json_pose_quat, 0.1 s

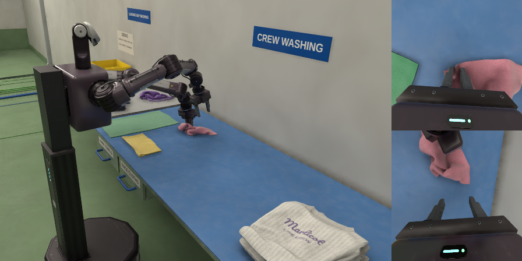R 657 -165 984, 26 -2 -96, 96 -6 26, 60. L 693 10 837, 28 9 -96, 28 -96 0, 17. Base. Camera -479 -1546 1629, 57 72 -39, 79 -61 2
{"right": {"position": [0.657, -0.165, 0.984], "rotation": [0.097, 0.722, 0.679, 0.091], "gripper": 0.060}, "left": {"position": [0.693, 0.010, 0.837], "rotation": [0.024, -0.979, -0.142, -0.147], "gripper": 0.017}, "base": [0.000, 0.000, 0.000]}

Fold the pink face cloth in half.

{"left": {"position": [0.693, 0.009, 0.833], "gripper": 0.009}}
